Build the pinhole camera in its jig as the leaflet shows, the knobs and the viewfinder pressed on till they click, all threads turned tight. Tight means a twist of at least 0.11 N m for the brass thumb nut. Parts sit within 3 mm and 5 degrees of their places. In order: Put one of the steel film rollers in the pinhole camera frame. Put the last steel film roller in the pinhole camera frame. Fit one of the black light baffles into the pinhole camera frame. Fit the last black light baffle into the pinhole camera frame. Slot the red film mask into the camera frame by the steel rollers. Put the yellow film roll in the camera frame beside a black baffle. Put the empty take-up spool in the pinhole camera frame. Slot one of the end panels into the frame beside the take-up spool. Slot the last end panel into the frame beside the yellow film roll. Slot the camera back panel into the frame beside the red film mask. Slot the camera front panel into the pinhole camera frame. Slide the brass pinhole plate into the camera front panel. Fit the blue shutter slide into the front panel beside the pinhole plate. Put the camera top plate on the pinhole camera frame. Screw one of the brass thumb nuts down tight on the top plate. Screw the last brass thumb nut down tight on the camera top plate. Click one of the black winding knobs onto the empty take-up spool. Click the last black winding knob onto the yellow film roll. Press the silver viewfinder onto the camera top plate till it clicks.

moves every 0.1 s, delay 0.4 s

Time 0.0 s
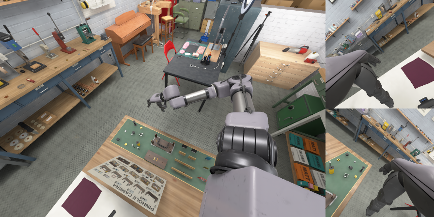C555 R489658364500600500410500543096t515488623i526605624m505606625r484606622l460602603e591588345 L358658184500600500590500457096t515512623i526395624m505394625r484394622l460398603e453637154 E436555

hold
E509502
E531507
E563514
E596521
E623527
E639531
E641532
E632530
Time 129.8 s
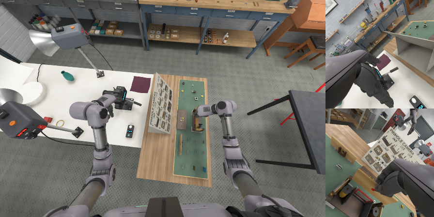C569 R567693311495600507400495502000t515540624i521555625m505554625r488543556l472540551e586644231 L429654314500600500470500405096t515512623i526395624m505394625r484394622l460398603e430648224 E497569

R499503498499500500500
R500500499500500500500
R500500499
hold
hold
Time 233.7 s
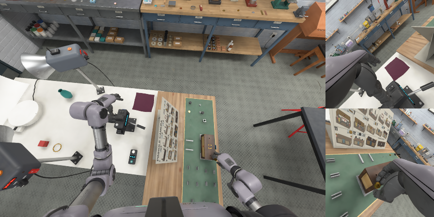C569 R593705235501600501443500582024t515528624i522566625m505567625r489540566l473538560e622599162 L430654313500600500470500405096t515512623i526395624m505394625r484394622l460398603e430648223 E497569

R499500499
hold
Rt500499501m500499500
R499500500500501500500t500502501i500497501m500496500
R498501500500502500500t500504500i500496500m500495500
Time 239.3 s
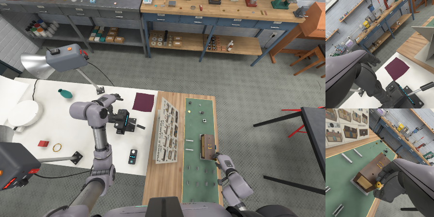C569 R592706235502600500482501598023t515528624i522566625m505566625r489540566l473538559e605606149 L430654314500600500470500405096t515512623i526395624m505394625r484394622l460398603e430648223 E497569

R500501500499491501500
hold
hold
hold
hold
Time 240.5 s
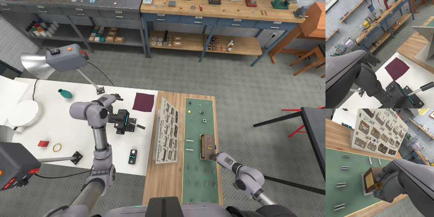C569 R592706235501600501430500572019t515529624i522563626m505564625r489540566l473538559e625598165 L430654313500600500470500405096t515512623i526395624m505394625r484394622l460398603e430648223 E497569

R500500500500511500500t500498500m500495500
R500501499500517500500t501511497i499491498m500495498r500500499
R499501499500520500500t503522492i499484496m500491495r500500497l500500497
R500500499500520500500t505534485i498481493m500486491
R500500499500521499500m500485491r500500497
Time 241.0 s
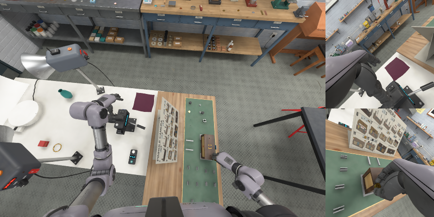C569 R592705235501600500435500576012t515532624i522561625m505558626r489540566l473538559e621600162 L430654314500600500470500405096t515512623i526395624m505394625r484394622l460398603e430648223 E497569

R499501499500521499500t507533484i498481492m500484491r500500497l500500498
R499501499500521500500t507532485l500500498
R499501499500520500500t508532485r500500497l500500498
R499501499501520500500
R499501499501521500500t510531486i498480492r500501497l500501498
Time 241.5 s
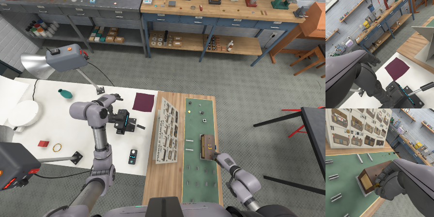C569 R592705235501600500467501594008t512535623i521558626m505557625r489540562l473538556e607606151 L430654314500600500470500405096t515512623i526395624m505394625r484394622l460398603e430648223 E497569

R499501500500521500500
R499501499500497500500t507525488m500486492r500501498l500501498
hold
Ri499485493r500501499l500501498
R498503498
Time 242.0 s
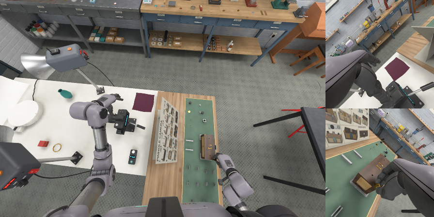C569 R592705236501600500503500600000t512541622i521556625m505554624r488541558l473539553e595610145 L430654314500600500470500405096t515512623i526395624m505394625r484394622l460398603e430648223 E497569

hold
hold
R498503498499506500500
R498503498499511500500
R499503498500514500500
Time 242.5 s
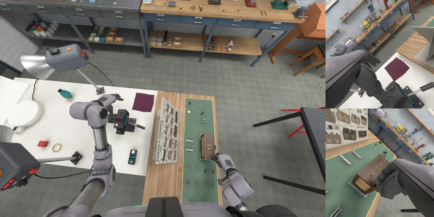C569 R592704236501600501497499600000t513540622i521554624m505553624r488542556l472540551e598609147 L430654314500600500470500405096t515512623i526395624m505394625r484394622l460398603e430648223 E497569

R499503498500514500500
R499503498499511500500
R499503498499508501500
hold
hold
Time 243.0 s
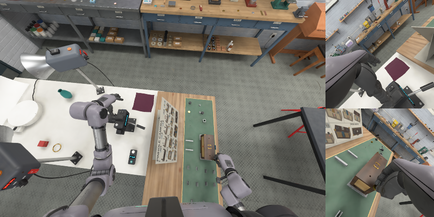C569 R592704236501600500512499599000t512540622i521553624m505553624r488542556l472540551e593611145 L430654314500600500470500405096t515512623i526395624m505394625r484394622l460398603e430648223 E497569

R499500499500500500500
hold
hold
hold
R500500500500500500500
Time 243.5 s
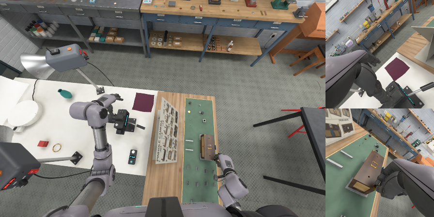C569 R592704236501600500521500598000t511540622i521553624m505553624r488542556l472540551e591612144 L430654314500600500470500405096t515512623i526395624m505394625r484394622l460398603e430648223 E497569

hold
hold
hold
Rt507526487r500501499
Rt506522490i499489495m500491495r500500501l500500501
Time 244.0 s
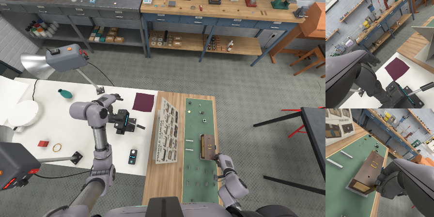C569 R592704236501600501521499598000t511540622i521553624m505553624r488542556l472540551e592612145 L430654313500600500470500405096t515512623i526395624m505394625r484394622l460398603e430648223 E497569

Rt505508496i500499498m500501498r500499504l500499504
Rt504492501i501510500m500510501r500497507l501497506
R499500500t503487502i501513501m500513502r500499505l501498506
Rt503485503i501513502m500512503r500499506l500499505
Rt502486502i501506501
Rt501495501l500500502
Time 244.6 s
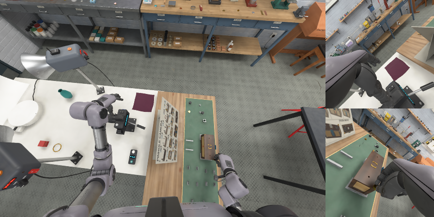C569 R592704236501600500521499598000t512540622i521554624m505554623r488542558l472539553e592612145 L430654313500600500470500405096t515512623i526395624m505394625r484394622l460398603e430648223 E497569

Rt500501500
R500502498500499500500r500500501
R498505496500498501500
R498505497499495501500
R499503499499490500500
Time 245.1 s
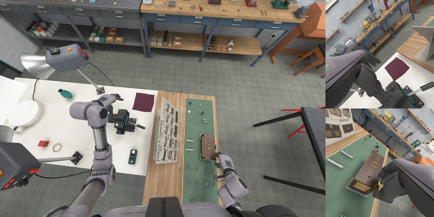C569 R592704236501600500521499598028t516524625i522567625m505567625r489540565l473537559e591612144 L430654313500600500470500405096t515512623i526395624m505394625r484394622l460398603e430648223 E497569

R501500500500481500500
R501500499500470500500
R501500499500463500500
R501500500500462500500
R500501500500471500500
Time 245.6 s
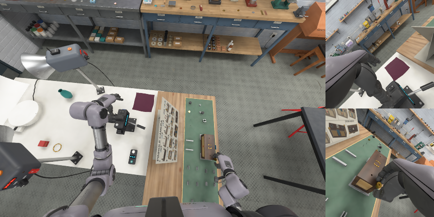C569 R592706235500600500510500600024t515527625i522567625m505566625r489540566l473537559e595610145 L430654314500600500470500405096t515512623i526395624m505394625r484394622l460398603e430648223 E497569

R500502500
R499502499499497501500
R500502499
hold
Ri500500501
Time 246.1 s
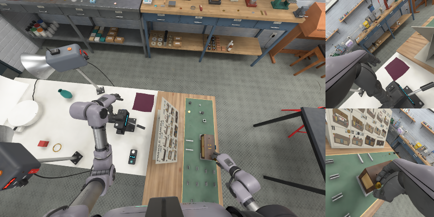C569 R592706235500600501455500589024t515527625i522567625m505566625r489540566l473537559e613604155 L430654314500600500470500405096t515512623i526395624m505394625r484394622l460398603e430648223 E497569

Ri500501501
Rt500504500i500498500m500497500
R502501499t500505500i500495500m500495500
R502501500499501499500t500505500
Rt500505500i500495500m500495500
R500501499500501499500t500505500i499495500m500495500
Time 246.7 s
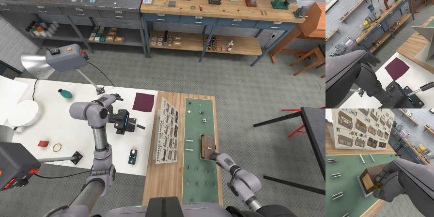C569 R592706235499600500454499589023t515528625i522565625m505566625r489540566l473537559e614603155 L430654314500600500470500405096t515512623i526395624m505394625r484394622l460398603e430648223 E497569

Rt500505500i499494500m500495500
R501502499500501500500t500499500i500496500m500499500
R501502499t501514495i499493497m500494497r500500498l500500499
R501502498499501500500t503528488i499488494m500488493r500500497l500500497
Rt504536482i499483492m500484491
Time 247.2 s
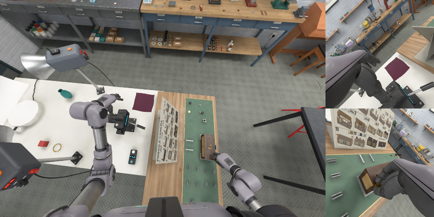C569 R592706235500600500455500589012t515533625i522560626m505559626r489540566l473537559e614603155 L430654313500600500470500405096t515512623i526395624m505394625r484394622l460398603e430648223 E497569

R501501499500502499500t504534484r500500497
Rt504532484r500500497l500500498
R500501500500502500500l500500498
R500501500499504500500t505532484r500500497l500500498
R500501500499509500500l500500498
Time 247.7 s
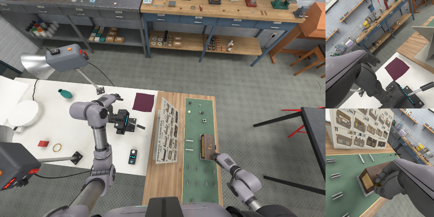C569 R592706235500600500456500590007t515536624i522559625m505558625r489540563l473537557e613603155 L430654313500600500470500405096t515512623i526395624m505394625r484394622l460398603e430648223 E497569

R500501500500515500500
R500501500500518499500r500501497l500501498
R500501500500519499500
R500501500500517500500
R500501500500512500500t509532484m500483491r500501499l500501499
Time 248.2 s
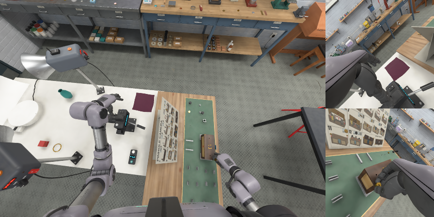C569 R592706235499600500469500595007t514536624i521559625m505558625r489540559l473537554e608605151 L430654313500600500470500405096t515512623i526395624m505394625r484394622l460398603e430648223 E497569

R501501500500508499500
R500501500500507499500
R500501500500507500500
R501500500500498500500t511532484m500482491r500501499l500501499
hold
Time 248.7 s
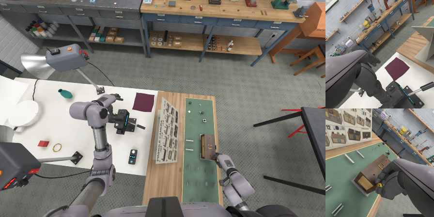C569 R592706235500600500492500600007t511536624i521558625m505559625r488542556l473539552e599609147 L430654313500600500470500405096t515512623i526395624m505394625r484394622l460398603e430648223 E497569

hold
hold
hold
hold
R500500500
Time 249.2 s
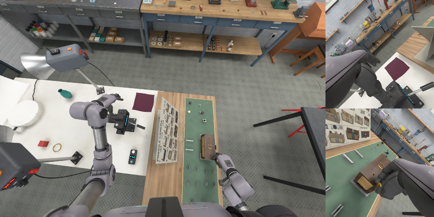C569 R592706235500600500493500600007t513536624i521558625m505559625r488543555l472540551e599609147 L430654313500600500470500405096t515512623i526395624m505394625r484394622l460398603e430648223 E497569

Rt511533484
Rt508524490i499488496m500487494
Rt502507498i500497499m500496499
Rt499500500i500500499m500501500
Rt499499500i500500499
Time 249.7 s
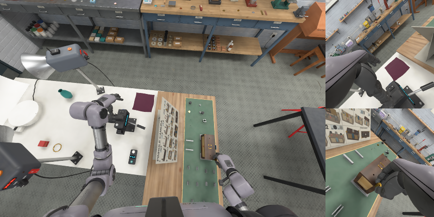C569 R592706235500600500493500600008t513536624i521558625m505559625r488543555l472540551e599609147 L430654314500600500470500405096t515512623i526395624m505394625r484394622l460398603e430648223 E497569

Ri500501500m500501500
Rt500500499
Rt500497499i500503500m500503499
Rt501492500i501507500m500508500r500499503l500499503
Rt502488500i501513500m500513499r500499505l500499504
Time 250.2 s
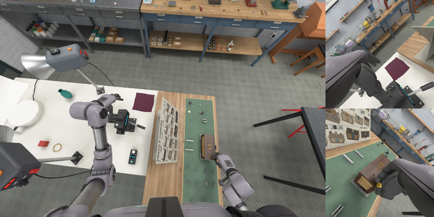C569 R592706235500600500493500600012t513534624i522561625m505561625r488543555l472540551e599609147 L430654313500600500470500405096t515512623i526395624m505394625r484394622l460398603e430648223 E497569

Rt502491500i501514500m500509500r500499505l500499504
Rt501496500i501512500m500503500r500499505l500499505
Rr500499505l500499504
R500498500i500501501r500499505l500499504
R500490501i500498500r500499503
R499482506i499495500r500499502
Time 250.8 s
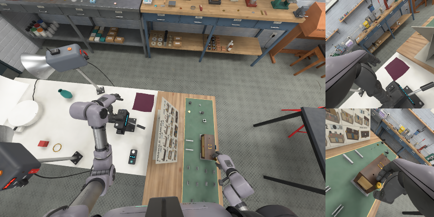C569 R592706235500600500493500600035t514523624i523574625m505573625r488542560l473539555e599609147 L430654313500600500470500405096t515512623i526395624m505394625r484394622l460398603e430648223 E497569

R495478517500499500500i499494500
R490481530500497500500
R486489541500496500500
R484496548500495500500
R482499551500494500500
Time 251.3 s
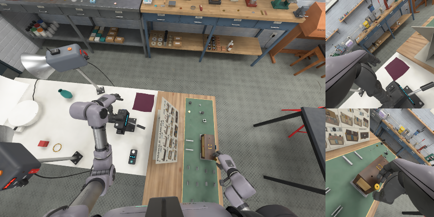C569 R592701237500600500493500600035t514523624i523575625m505571625r489540566l473538559e603606148 L430654313500600500470500405096t515512623i526395624m505394625r484394622l460398603e430648223 E497569

R483499550500495500500
R483499551500495500500
R483500551500495500500
R483500551500495500500
R484499549500495500500
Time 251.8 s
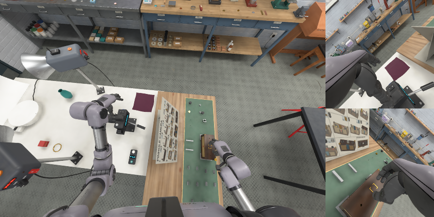C569 R584697260500600500485500599033t514523624i523571625m505571625r489540566l473538559e595627161 L430654313500600500470500405096t515512623i526395624m505394625r484394622l460398603e431648223 E497569

R483499550500495500500
R483500551500495500500
R483500550500495500500
R484499549500495500500
R484499550501495500500
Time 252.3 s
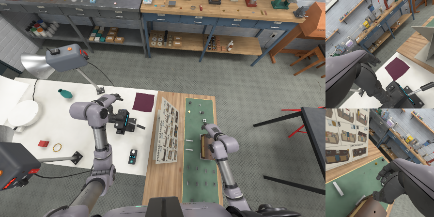C569 R575697287500600500476500597033t514523624i523571625m505571625r489540566l473538559e579646186 L430654313500600500470500405096t515512623i526395624m505394625r484394622l460398603e431648223 E497569

R484500550501495499500
R484503549500495499500
R485508545500496500500
R489524533501497500500
R494538518501498500500
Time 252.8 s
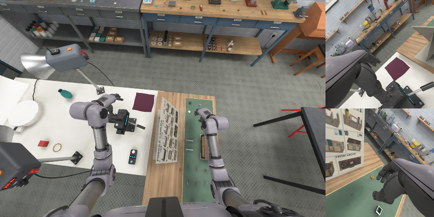C569 R566697314500600500466500594033t514523624i523571625m505571625r489540566l473538559e567651215 L430654314500600500470500405096t515512623i526395624m505394625r484394622l460398603e431648223 E497569

R498541506
R500537502
R500528499
R500519498
R500510499
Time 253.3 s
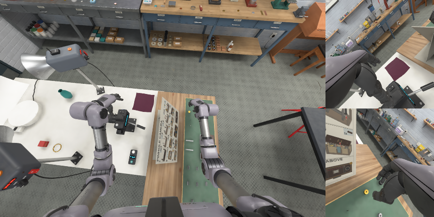C569 R560709332500600499460500592033t514523624i523571625m505571625r489540566l473538559e561649233 L430654313500600500470500405096t515512623i526395624m505394625r484394622l460398603e430648223 E497569

R501503500
hold
hold
hold
R500501500
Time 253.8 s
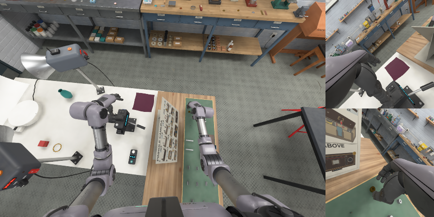C569 R560719332500600500460500592033t514523624i523571625m505571625r489540566l473538559e561648234 L430654314500600500470500405096t515512623i526395624m505394625r484394622l460398603e430648223 E497569

R500509499
R500517499
R500518499
R500515500
R499509499
hold
R500500500
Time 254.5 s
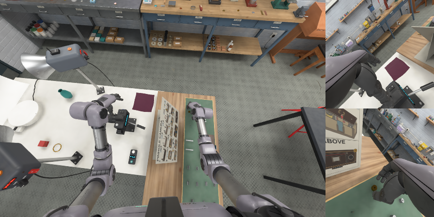C569 R561724332500600500461500592033t514523624i523571625m505571625r489540566l473538559e561647236 L430654313500600500470500405096t515512623i526395624m505394625r484394622l460398603e430648223 E497569

R501500500499499500500
hold
hold
Ri500498500m500499501
Rt501503501i500495500m500496501
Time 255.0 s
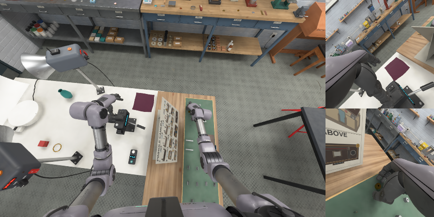C569 R560727332500600500460500592033t514523624i523571625m505571625r489540566l473538559e561647237 L430654313500600500470500405096t515512623i526395624m505394625r484394622l460398603e430648223 E497569

Ri499495500m500495500
Rt500504501i499495500m500494500
Rt500505500i499494500m500494500
Rt500506500i499494500m500495500
Rt500506500i499494500m500494500
Rt500506500i499494500m500494500
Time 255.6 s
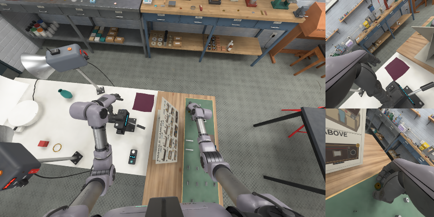C569 R561727332500600499460501592027t515525625i522566625m505567626r489540566l473538559e561647238 L430654313500600500470500405096t515512623i526395624m505394625r484394622l460398603e430648223 E497569

Rt500506500i499494500m500494500
Rt500501499i500499499
Rt501507497i500497498m500498498
Rt501512496i500495498m500496497r500500497l500500498
R500499500t501513496
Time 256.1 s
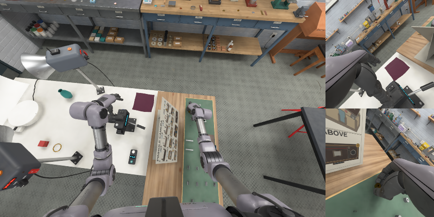C569 R561727332500600499460500592012t515532625i521559626m505559626r489540566l473538559e561647238 L430654313500600500470500405096t515512623i526395624m505394625r484394622l460398603e430648223 E497569

R500490500t501510498r500500497l500500497
R500479500t501508498r500500497
R500468500r500500497l500500498
R500459499t501509498i500494498l500500498
R503454494500495500500t501510497i499493498r500500497l500500498
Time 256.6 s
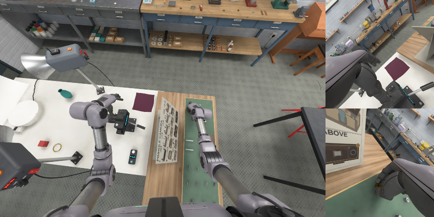C569 R560727332500600499460501592010t515534624i521559626m505558625r489540564l473538558e561647237 L430654313500600500470500405096t515512623i526395624m505394625r484394622l460398603e430648223 E497569

R506456486500488500500t502512497m500495498l500500498
R510472476500479500500t502512496i499493497r500501497l500501498
R513488467499471500500l500501498
R515498462499468500500l500501498
R515500463499467501500r500501499
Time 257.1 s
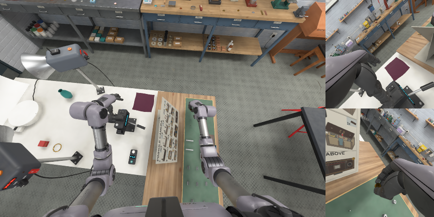C569 R561707330500600500456500590010t514533625i521558626m505558625r489540559l473538555e564649229 L430654314500600500470500405096t515512623i526395624m505394625r484394622l460398603e430648223 E497569

R516501462499467501500
R516501463499468501500r500501499l500501499
R515501463499468501500
R515501462500467501500
R516501462499467501500
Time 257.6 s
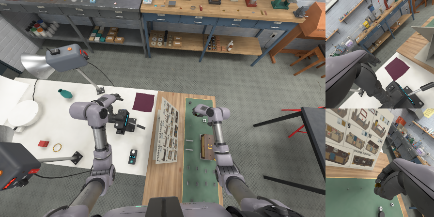C569 R568701312501600500416501554009t515534624i521558625m505558625r488541557l473539552e583647221 L430654313500600500470500405096t515512623i526395624m505394625r484394622l460398603e430648223 E497569

R515501463499468501500
R514500467499471501500
R512501471499475500500
R509501477499480500500
R507501482499485500500
